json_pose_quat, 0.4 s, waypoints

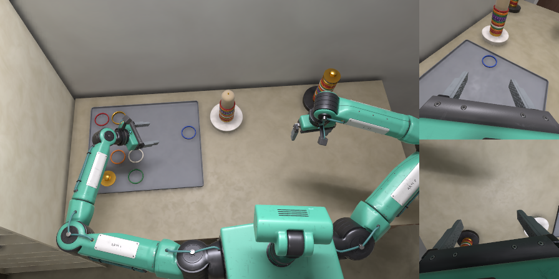R 451 -217 1071, 0 0 -100, 0 100 0, 110. L 622 366 906, 26 -77 -58, -95 -32 -1, 84. Base. Camera -56 220 2281, 41 -6 -91, -15 -99 0
{"right": {"position": [0.451, -0.217, 1.071], "rotation": [0.001, 0.000, -1.000, 0.000], "gripper": 0.110}, "left": {"position": [0.622, 0.366, 0.906], "rotation": [0.267, 0.720, -0.519, 0.376], "gripper": 0.084}, "base": [0.000, 0.000, 0.000]}

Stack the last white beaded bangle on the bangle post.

{"left": {"position": [0.579, 0.476, 0.817], "rotation": [0.242, 0.751, -0.475, 0.390]}}
